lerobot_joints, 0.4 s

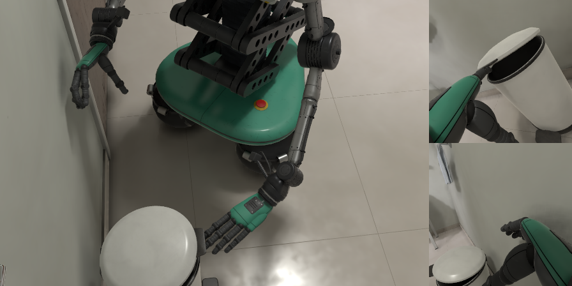R joints 3 21 -14 128 18 -25 45, 529 -73 601, 40 71 -59, 91 -24 33, 96, tips 15 -12 123, 21 106 124, 4 106 125, -13 107 122, -28 104 102. L joints 18 16 10 73 86 -32 -83, 560 326 341, 36 -12 -92, -87 30 -38, 96, tips 15 12 123, 26 -142 98, 4 -152 103, -17 -136 107, -33 -115 94. Torso joints 36. Camera 1075 624 1559, -49 -33 -81, -55 83 0
{"right_j1.pos": 3.3, "right_j2.pos": 20.8, "right_j3.pos": -13.5, "right_j4.pos": 127.8, "right_j5.pos": 18.4, "right_j6.pos": -24.9, "right_j7.pos": 45.0, "right_grip.pos": 100, "right_thumb_x.pos": 14.9, "right_thumb_y.pos": -12.0, "right_thumb_z.pos": 123.1, "right_index_x.pos": 21.1, "right_index_y.pos": 105.6, "right_index_z.pos": 124.2, "right_middle_x.pos": 3.9, "right_middle_y.pos": 106.3, "right_middle_z.pos": 125.3, "right_ring_x.pos": -12.5, "right_ring_y.pos": 106.7, "right_ring_z.pos": 121.6, "right_little_x.pos": -28.1, "right_little_y.pos": 104.4, "right_little_z.pos": 102.2, "left_j1.pos": 18.0, "left_j2.pos": 16.3, "left_j3.pos": 10.4, "left_j4.pos": 72.9, "left_j5.pos": 86.4, "left_j6.pos": -31.8, "left_j7.pos": -83.3, "left_grip.pos": 100, "left_thumb_x.pos": 15.2, "left_thumb_y.pos": 12.3, "left_thumb_z.pos": 122.9, "left_index_x.pos": 26.3, "left_index_y.pos": -142.2, "left_index_z.pos": 98.4, "left_middle_x.pos": 4.5, "left_middle_y.pos": -152.4, "left_middle_z.pos": 103.5, "left_ring_x.pos": -16.5, "left_ring_y.pos": -135.8, "left_ring_z.pos": 106.5, "left_little_x.pos": -32.9, "left_little_y.pos": -115.1, "left_little_z.pos": 94.4, "t1.pos": 35.5}

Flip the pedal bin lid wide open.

{"right_j1.pos": 3.3, "right_j2.pos": 20.8, "right_j3.pos": -13.5, "right_j4.pos": 127.8, "right_j5.pos": 18.4, "right_j6.pos": -24.9, "right_j7.pos": 45.0, "right_grip.pos": 100, "right_thumb_x.pos": 14.9, "right_thumb_y.pos": -12.0, "right_thumb_z.pos": 123.1, "right_index_x.pos": 21.1, "right_index_y.pos": 105.6, "right_index_z.pos": 124.2, "right_middle_x.pos": 3.9, "right_middle_y.pos": 106.3, "right_middle_z.pos": 125.3, "right_ring_x.pos": -12.6, "right_ring_y.pos": 106.7, "right_ring_z.pos": 121.6, "right_little_x.pos": -28.1, "right_little_y.pos": 104.3, "right_little_z.pos": 102.2, "left_j1.pos": 14.9, "left_j2.pos": 20.3, "left_j3.pos": 7.3, "left_j4.pos": 90.6, "left_j5.pos": 69.0, "left_j6.pos": -31.9, "left_j7.pos": -56.2, "left_grip.pos": 100, "left_thumb_x.pos": 15.0, "left_thumb_y.pos": 11.9, "left_thumb_z.pos": 123.1, "left_index_x.pos": 27.6, "left_index_y.pos": -145.2, "left_index_z.pos": 94.9, "left_middle_x.pos": 4.5, "left_middle_y.pos": -152.4, "left_middle_z.pos": 103.5, "left_ring_x.pos": -16.6, "left_ring_y.pos": -135.8, "left_ring_z.pos": 106.5, "left_little_x.pos": -33.3, "left_little_y.pos": -115.4, "left_little_z.pos": 93.8, "t1.pos": 35.6}
